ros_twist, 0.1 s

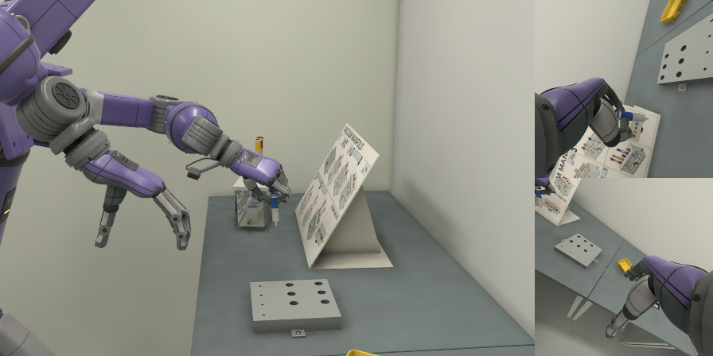R 362 -323 240, 0 0 -100, 100 0 0, 96, tips 15 -12 123, 21 106 124, 4 106 125, -13 107 122. L 592 85 159, 45 31 -84, -76 62 -18, 3, tips 18 -33 107, 18 -58 108, 7 -44 68, -10 -41 60. Base. Camera 504 -1114 537, 5 96 -26, 100 -6 -2

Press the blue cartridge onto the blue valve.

right_twist: {linear: {x: 0.000, y: 0.000, z: 0.000}, angular: {x: 0.00, y: 0.00, z: 0.00}}
right_gripper: {position: 0.096}
right_thumb: {thumb_x: 0.000, thumb_y: 0.000, thumb_z: 0.000}
right_index: {index_x: 0.000, index_y: 0.000, index_z: 0.000}
right_middle: {middle_x: 0.000, middle_y: 0.000, middle_z: 0.000}
right_ring: {ring_x: 0.000, ring_y: 0.000, ring_z: 0.000}
left_twist: {linear: {x: -0.025, y: 0.223, z: 0.062}, angular: {x: -0.03, y: 0.00, z: -0.34}}
left_gripper: {position: 0.001}
left_thumb: {thumb_x: 0.000, thumb_y: 0.000, thumb_z: 0.000}
left_index: {index_x: 0.000, index_y: 0.000, index_z: 0.000}
left_middle: {middle_x: 0.000, middle_y: 0.000, middle_z: 0.000}
left_ring: {ring_x: 0.000, ring_y: 0.000, ring_z: 0.000}
cmd_vel: {linear: {x: 0.000, y: 0.000}, angular: {z: 0.00}}
